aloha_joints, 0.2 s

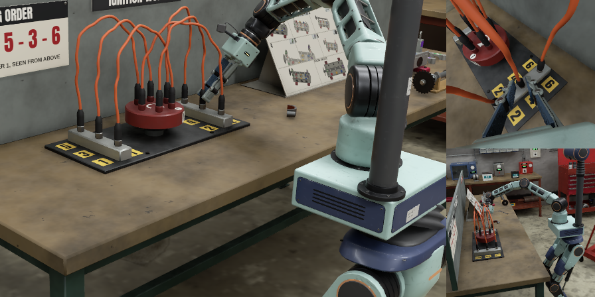R joints 48 61 32 59 12 66 -98, 657 -202 88, 30 54 -79, 88 -47 1, 28. Torso joints 352. Base. Camera -655 1306 659, 60 -72 -35, -76 -65 5
[0.836, 1.060, 0.552, 1.038, 0.209, 1.152, -1.714, 0.20, 0.352, 0.000, 0.000, 0.000]

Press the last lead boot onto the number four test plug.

[0.835, 1.060, 0.551, 1.036, 0.208, 1.154, -1.712, 0.20, 0.352, 0.000, 0.000, 0.000]
